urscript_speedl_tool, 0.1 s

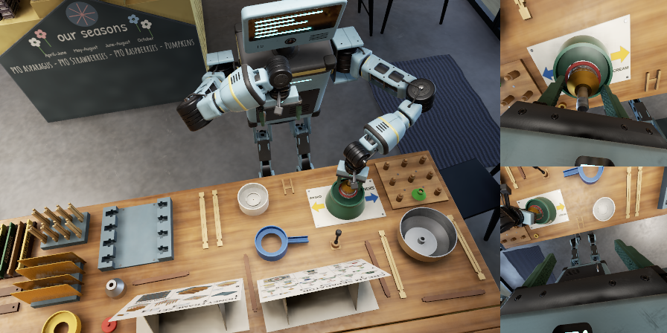R 20 974 845, 0 100 0, -99 0 -15, 110. L 284 1328 786, 0 100 0, -94 0 35, 68. Base. Camera 1469, -7 83 56, 100 8 0

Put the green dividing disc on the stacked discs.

speedl(in_tool([0.000, 0.000, 0.000, 0.00, 0.00, 0.00]), a=5) # right
rq_move(0) # right
speedl(in_tool([0.001, 0.000, -0.070, 0.00, 0.00, 0.00]), a=5) # left
rq_move(97) # left
set_base([0.000, 0.000, 0.00])
